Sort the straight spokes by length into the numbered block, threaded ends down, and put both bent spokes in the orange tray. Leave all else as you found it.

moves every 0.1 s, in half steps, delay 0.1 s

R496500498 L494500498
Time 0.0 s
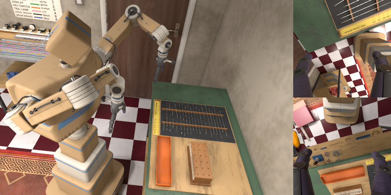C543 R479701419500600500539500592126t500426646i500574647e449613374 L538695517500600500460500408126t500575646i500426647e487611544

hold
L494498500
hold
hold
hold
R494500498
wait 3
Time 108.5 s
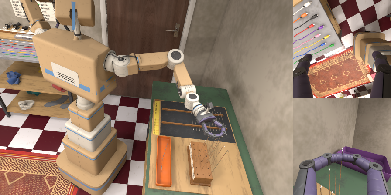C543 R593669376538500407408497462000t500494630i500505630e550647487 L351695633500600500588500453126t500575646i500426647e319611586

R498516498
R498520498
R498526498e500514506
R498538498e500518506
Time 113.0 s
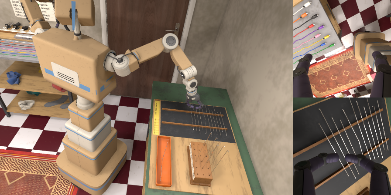C543 R601736486534594501585470457010t500486630i500513630e541634506 L351695633500600500588500453126t500575646i500426647e318611586

R501552574481446517500e498562532
R498540562485456513500e498552524
R497526542488468507500e495538520
R497512520494484502500
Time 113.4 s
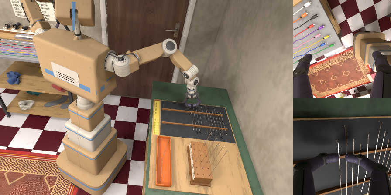C543 R602746500524597498597476492010t500486630i500513630e540644511 L351695633500600500588500453126t500575646i500426647e318611586

hold
R496500496500500500500
hold
R496502498
R498516498
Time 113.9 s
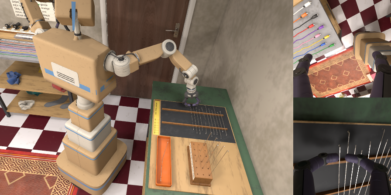C543 R602746500524597498597476493010t500486630i500513630e540644511 L351695633500600500588500453126t500575646i500426647e318611586

R496530498
R496530496
R498522496
R498510496
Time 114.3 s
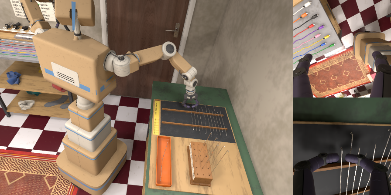C543 R601752500524597498597476493010t500486630i500513630e541649511 L351695633500600500588500453126t500575646i500426647e318611586

hold
hold
Rt500505500i500495500
hold
Rt500505500i500495500
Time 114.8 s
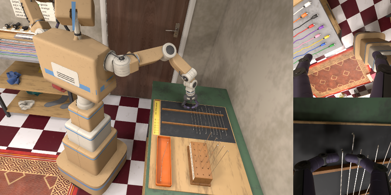C543 R602752500524597498597476492004t500490630i500510631e541649511 L351695633500600500588500453126t500575646i500426647e318611586

Rt500504500i500495500
Ri500495500
Rt500503500
Rt500501499i500497498
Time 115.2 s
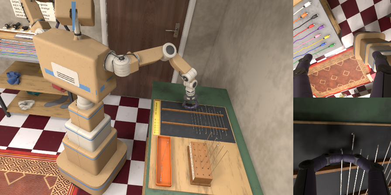C543 R602752500524597498597476492000t500493630i500506631e541649511 L351695633500600500588500453126t500575646i500426647e318611586

Rt500503497i500494496
hold
Rt500505497i500493496
Ri500492495
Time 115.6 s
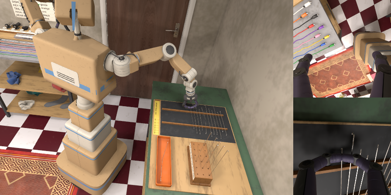C543 R602752500524597498597476492000t500493629i500505630e541649511 L351695633500600500588500453126t500575646i500426647e318611586

R496498498t500506497i500491495
R494490498500500504500
R492480499501500512500e507504488
R490474499503500520500t500503498i500494496e514508475
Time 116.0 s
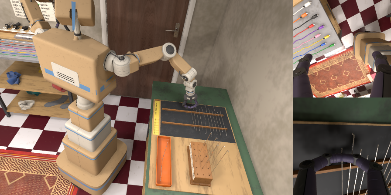C543 R601751500522597498597478492000t500494630i500505630e541648510 L351695633500600500588500453126t500575646i500426647e318611586

R486472497502500526500i500495497e522508463
R486478497501500522500e520506463
R490486497e511504477
hold
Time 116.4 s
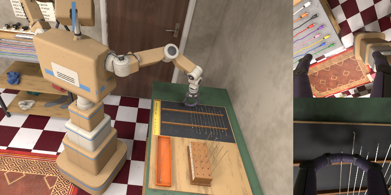C543 R599746500508600499599492492000t500494630i500505630e544647504 L351695633500600500588500453126t500575646i500426647e319611586

hold
hold
hold
hold
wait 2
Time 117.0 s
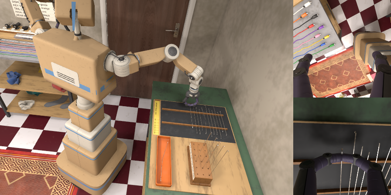C543 R599746500507600499599493492000t500494630i500505630e544647504 L351695633500600500588500453126t500575646i500426647e319611586

R497490486504514500500
R500480472508530499500
R503468454514544497500
R504460444516554495500
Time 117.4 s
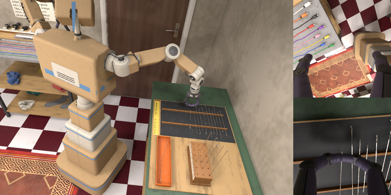C543 R600742494509599504595493468000t500494630i500505630e545643500 L351695633500600500588500453126t500575646i500426647e318611586

R504452438517562491500
R500450438517562489500
R498450438517560487500e492448474
R496450434515558485500e488448477
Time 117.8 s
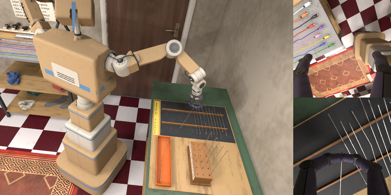C543 R601733484519598510575492434000t500494630i500505630e545632493 L351695633500600500588500453126t500575646i500426647e319611586

R496448432513558481500
R494446432511558477500
R492446434508558475500
R492446434504556474500
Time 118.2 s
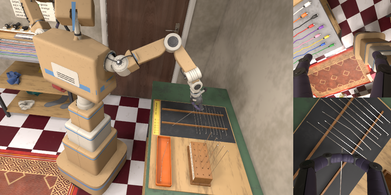C543 R601722470537593506540490409000t500494630i500505630e541621489 L351695633500600500588500453126t500575646i500426647e319611586

R490448435502554472500
R490448435500554472500e472470534
R490446433498556470500e473476540
R490446433496554470500e473486548
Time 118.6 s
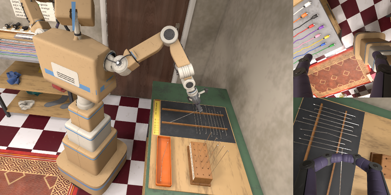C543 R600711456555583489499487401000t500494630i500505630e536614492 L351695633500600500588500453126t500575646i500426647e319611586

R490450433494552470500e477498554
R489450431494550470500
R491452430492548468500
R491454428490548467500
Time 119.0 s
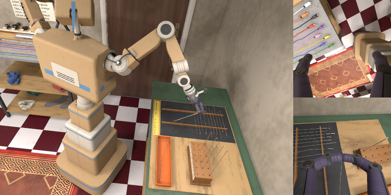C543 R598701442563569465462488408000t500494630i500505630e532613499 L351695633500600500588500453126t500575646i500426647e319611586

R491456428488544467500
R491458428486542467500
R493460426484540465500e507562554
R495462424480538465500e513574545
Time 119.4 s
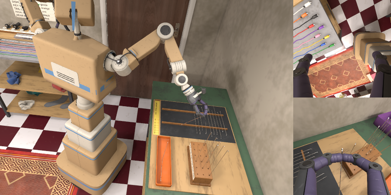C543 R597691427563549440434493425000t500494630i500505630e534621507 L351695633500600500588500453126t500575646i500426647e319611586

R499468424476534466500e521592539
R505472422470532464500e528610528
R513480421464530464500
R519490427462528468500
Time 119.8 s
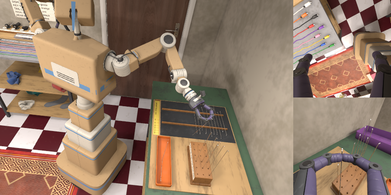C543 R598684411556521420418499443000t500494630i500505630e540640509 L351695633500600500588500453126t500575646i500426647e318611586

R522498442468522476500
R522502463479514485500
R511502479488508493500
hold
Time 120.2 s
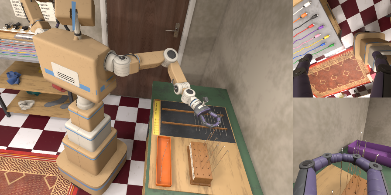C543 R602684402547500412412500453000t500494630i500505630e544657505 L351695633500600500588500453126t500575646i500426647e318611586

hold
hold
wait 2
R500500498
R502500498
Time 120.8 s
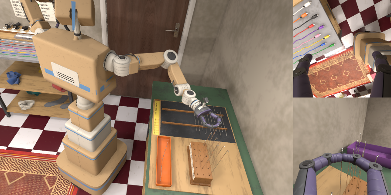C543 R602684402547500412412500453000t500494630i500505630e544658505 L351695633500600500588500453126t500575646i500426647e319611586

hold
hold
hold
R496502498
R494508498
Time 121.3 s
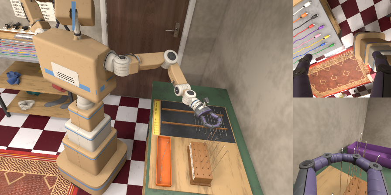C543 R602684402547500412412500453000t500494630i500505630e544658504 L351695633500600500588500453126t500575646i500426647e319611586

R496512498
R498516498
R498520496
R496528496
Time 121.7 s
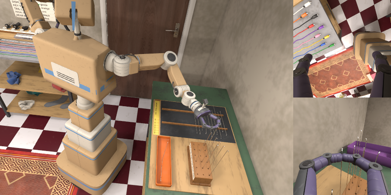C543 R602688402547500412412500453000t500494630i500505630e544661504 L351695633500600500588500453126t500575646i500426647e319611586

R496540498
R498550498
R498550498
R498540496e488540507
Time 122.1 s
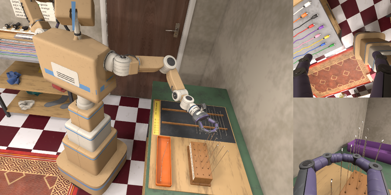C543 R602697402547499412412500453000t500494630i500505630e544668503 L351695633500600500588500453126t500575646i500426647e319611586

R498524498e489528511
Re491512513
hold
hold
